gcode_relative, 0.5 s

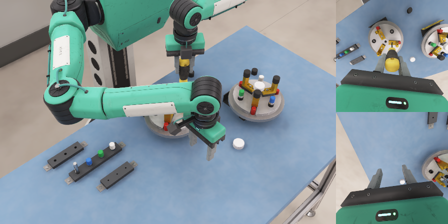R 695 -241 223, 0 0 -100, -100 0 0, 56. L 458 -90 265, -1 1 -100, 58 81 0, 32. Base. Camera 1135 -741 1116, -50 43 -75, 66 75 0

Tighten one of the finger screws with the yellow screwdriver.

T2 G91 G1 X-0.3 Y0.6 Z14.0 A0.1 B-0.3 C20.0 S0.1
